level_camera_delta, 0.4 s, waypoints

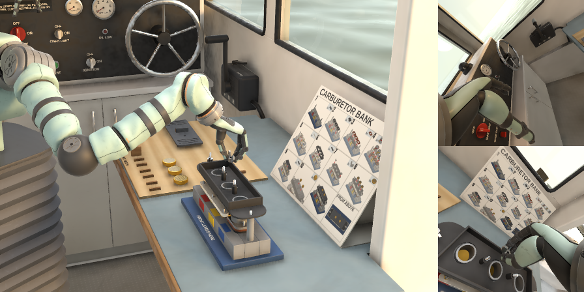R 30 599 1361, 0 100 0, 99 0 14, 7, tips 13 28 104, 17 47 105, 3 48 105. L -669 403 2164, 0 100 0, -63 0 -78, 81, tips 13 10 103, 18 -89 104, 3 -89 105. Base. Camera 786, 0 39 92, 100 0 0

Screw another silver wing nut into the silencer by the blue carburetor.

R531515382499507500493t501511497i500493498m501495498 L500500500 B500500500
